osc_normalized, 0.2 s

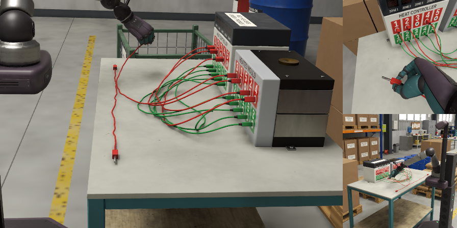R 501 374 131, 23 60 -76, 80 -56 -20, 3, tips 19 34 124, 17 58 126, 7 45 62, -10 43 56, -22 42 50. Base. Camera 357 -1601 574, 12 93 -36, 99 -11 5

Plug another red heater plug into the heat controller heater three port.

[0.119, -0.174, 0.078, 0.038, 0.067, -0.202, 1.00, -0.007, -0.067, 0.031, -0.015, 0.063, 0.032, 0.000, 0.000, 0.000, 0.000, 0.000, 0.000, 0.000, 0.000, 0.000, 0.000, 0.000, 0.000]
